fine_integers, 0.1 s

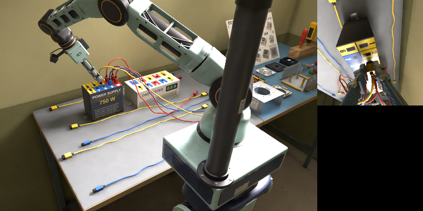R 599 147 179, 0 -50 -87, 100 0 0, 20. Base. Camera -370 523 717, 67 -49 -55, -56 -82 4
59870,14723,17871,19244,19258,-5161,1963,0,0,0

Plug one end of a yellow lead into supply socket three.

59887,14671,17238,19252,19262,-5151,0,13,-1,-2
